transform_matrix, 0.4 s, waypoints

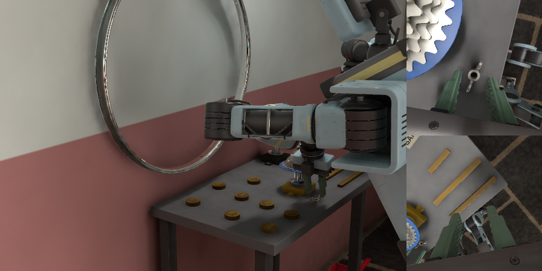R 351 -354 213, -1 0 -100, -50 -86 0, 36. L 321 -52 40, 0 -24 -97, -100 2 -1, 34. Base. Camera -356 1330 620, 60 -76 -26, -79 -62 -1
right matrix: 0.864 -0.503 -0.007 0.351 -0.503 -0.864 0.003 -0.354 -0.007 0.001 -1.000 0.213; gripper: 0.036
left matrix: -0.021 -1.000 0.003 0.321 -0.971 0.020 -0.240 -0.052 0.240 -0.008 -0.971 0.040; gripper: 0.034
base: 0.000 0.000 0.000

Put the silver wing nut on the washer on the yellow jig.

left matrix: -0.030 -1.000 0.001 0.322 -0.970 0.029 -0.240 -0.059 0.240 -0.008 -0.971 0.018
